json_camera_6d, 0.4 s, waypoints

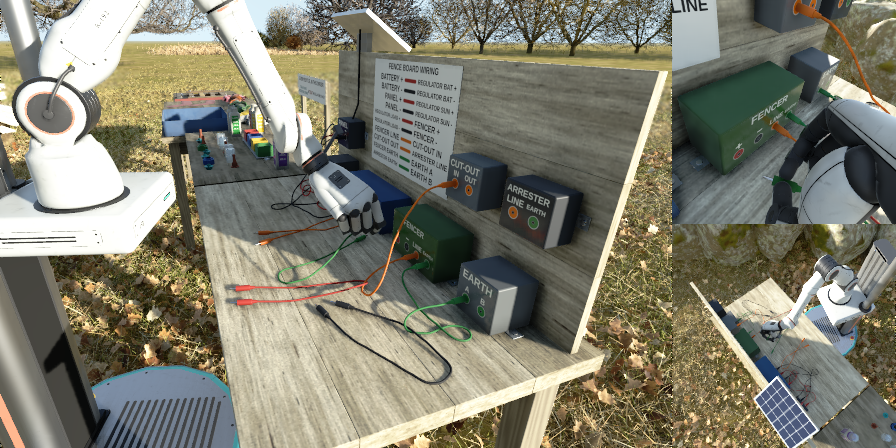R 72 17 986, 26 73 63, 66 34 -66, 0, tips 25 53 154, 26 78 156, 9 64 88, -15 61 79, -32 60 71. Base. Camera 495, 0 -91 -42
{"arm": {"position": [0.072, 0.017, 0.986], "rotation": [0.702, -0.592, 0.396, 0.665, 0.344, -0.664], "gripper": 0.000, "thumb": [0.025, 0.053, 0.154], "index": [0.026, 0.078, 0.156], "middle": [0.009, 0.064, 0.088], "ring": [-0.015, 0.061, 0.079], "little": [-0.032, 0.060, 0.071]}, "base": [0.000, 0.000, 0.000]}

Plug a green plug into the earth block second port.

{"arm": {"position": [0.031, 0.003, 0.898], "rotation": [0.791, -0.515, 0.331, 0.569, 0.419, -0.708], "gripper": 0.000, "thumb": [0.028, 0.077, 0.140], "index": [0.031, 0.055, 0.142], "middle": [0.009, 0.064, 0.089], "ring": [-0.015, 0.062, 0.078], "little": [-0.031, 0.060, 0.072]}, "base": [0.000, 0.000, 0.000]}
